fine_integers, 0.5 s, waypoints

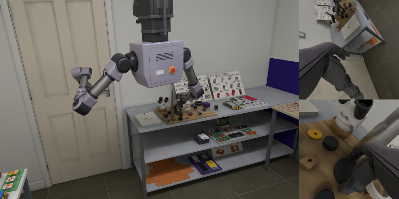R 437 -496 803, 1 0 -100, 100 -4 1, 73, tips 15 4 124, 25 92 126, 5 93 125, -11 40 63, -27 38 57. L 454 352 1134, 34 25 -91, -10 97 23, 96, tips 15 12 123, 26 -105 124, 5 -106 125, -16 -106 122, -40 -102 103. Base. Camera -1155 718 1639, 82 -46 -33, -51 -86 -5
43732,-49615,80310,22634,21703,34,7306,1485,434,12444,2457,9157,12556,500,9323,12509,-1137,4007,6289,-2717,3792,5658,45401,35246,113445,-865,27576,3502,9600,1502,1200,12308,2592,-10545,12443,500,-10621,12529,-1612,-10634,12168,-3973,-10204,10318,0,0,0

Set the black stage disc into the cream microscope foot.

43695,-49543,81301,22695,21733,-25,5835,1590,2304,12374,2360,8188,12559,500,8325,12409,-1140,4011,5874,-2723,3905,5279,45378,35229,113438,-897,27608,3458,9600,1500,1195,12310,2592,-10540,12445,500,-10616,12531,-1612,-10633,12168,-3972,-10201,10319,-5,-47,-4
